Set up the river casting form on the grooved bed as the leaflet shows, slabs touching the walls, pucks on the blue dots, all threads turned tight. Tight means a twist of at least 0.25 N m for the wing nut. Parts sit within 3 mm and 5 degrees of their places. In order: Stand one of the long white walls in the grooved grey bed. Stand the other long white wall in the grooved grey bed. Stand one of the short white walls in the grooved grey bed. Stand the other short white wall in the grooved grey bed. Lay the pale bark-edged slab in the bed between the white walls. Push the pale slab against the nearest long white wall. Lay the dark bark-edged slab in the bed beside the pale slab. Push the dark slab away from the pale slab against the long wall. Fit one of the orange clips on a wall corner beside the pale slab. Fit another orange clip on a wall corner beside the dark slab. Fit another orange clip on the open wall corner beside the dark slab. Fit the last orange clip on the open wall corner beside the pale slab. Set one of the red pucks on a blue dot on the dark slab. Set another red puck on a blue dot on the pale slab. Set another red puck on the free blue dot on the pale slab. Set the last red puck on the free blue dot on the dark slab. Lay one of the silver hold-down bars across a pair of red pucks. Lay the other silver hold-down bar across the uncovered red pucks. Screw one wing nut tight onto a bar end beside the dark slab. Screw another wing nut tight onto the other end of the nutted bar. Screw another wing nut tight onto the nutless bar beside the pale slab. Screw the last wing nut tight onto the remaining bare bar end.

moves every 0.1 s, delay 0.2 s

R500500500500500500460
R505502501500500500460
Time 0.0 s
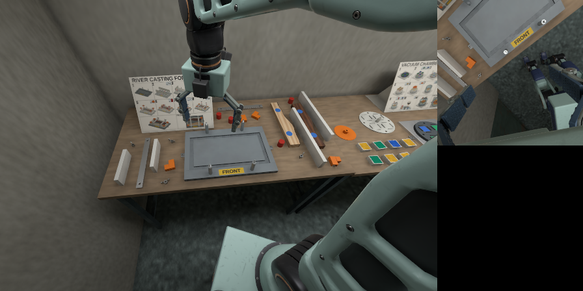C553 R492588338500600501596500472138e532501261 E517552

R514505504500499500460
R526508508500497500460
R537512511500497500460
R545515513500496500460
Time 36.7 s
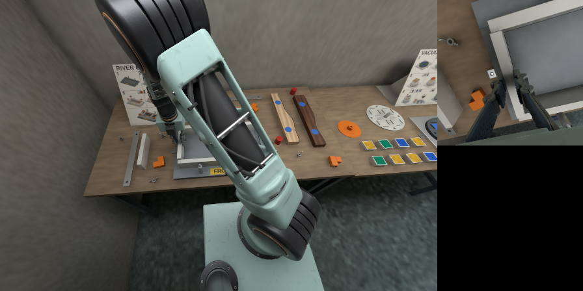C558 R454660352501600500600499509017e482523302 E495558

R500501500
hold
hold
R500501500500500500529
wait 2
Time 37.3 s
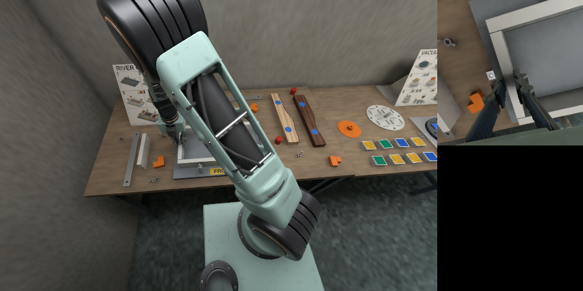C558 R454661352501600500600499509017e482524303 E495558

hold
hold
hold
R500495500
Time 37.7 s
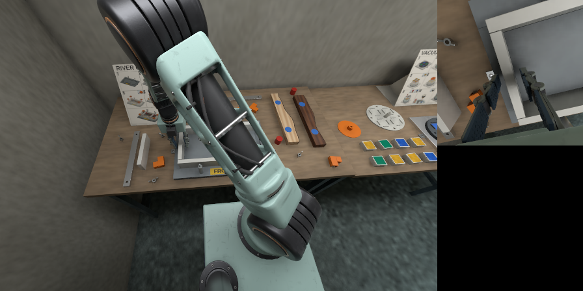C558 R454661352501600500600499509047e482524303 E495558

R499486500
R493477499
R481471498
R467476497500500500500
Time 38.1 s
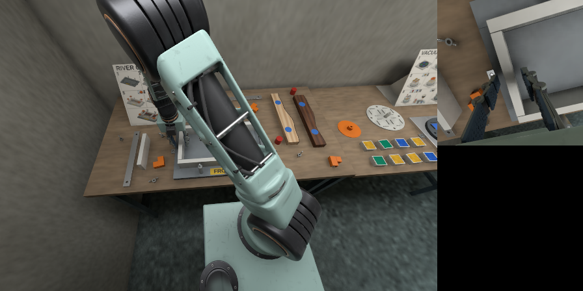C558 R453657352501600500600499509046e483521300 E495558

R454487495e481508489
R447497494
R445500494500499501500
R446500494
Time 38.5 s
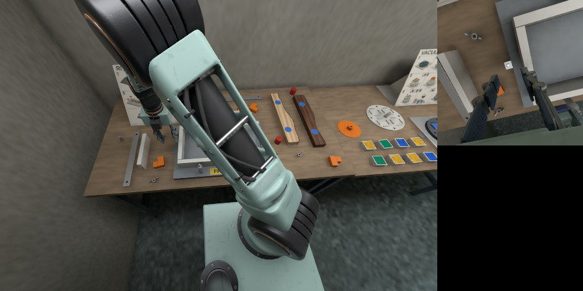C558 R438649350501600500600499509046e476524296 E495558

R451501495
R459501496
R471501497
R484499498
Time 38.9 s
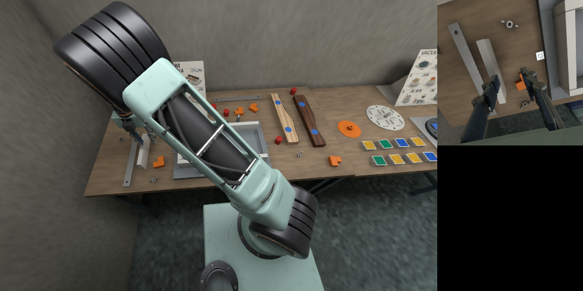C558 R415649347500600500600500510046e467533295 E495558

R494499499
hold
hold
hold
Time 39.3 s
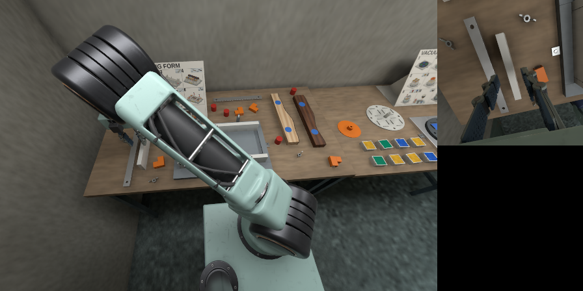C558 R409649347500600500600500510046e465535295 E495558

R500509500500500500494
R500519500
R500527500
R500529501
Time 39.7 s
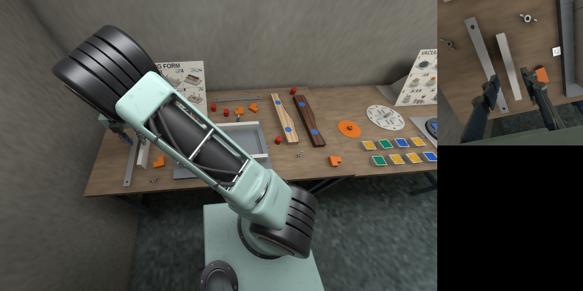C558 R409651347500600500600500510044e464537296 E495558

R500525500
R500518500500500501500
R500509500
hold
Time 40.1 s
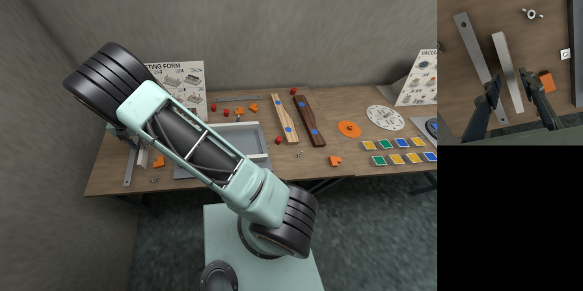C558 R409662347500600500600500510041e462541298 E495558

hold
R500500500500500500460
hold
hold
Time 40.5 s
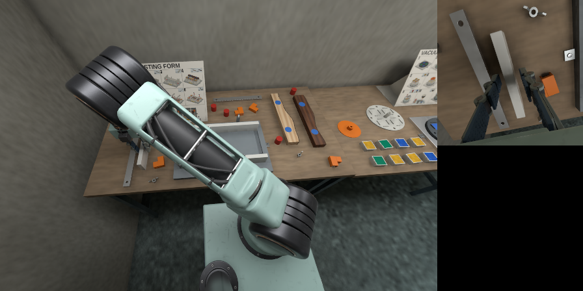C558 R409664347499600500600501510039e462542298 E495558

hold
hold
hold
R500499500
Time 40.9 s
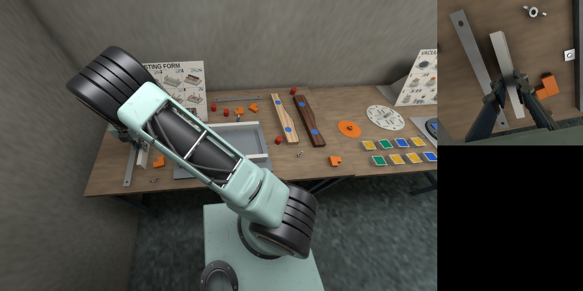C558 R409664347499600500600501510018e462542298 E495558

R500490500
R500478500
R503463500
R509454501
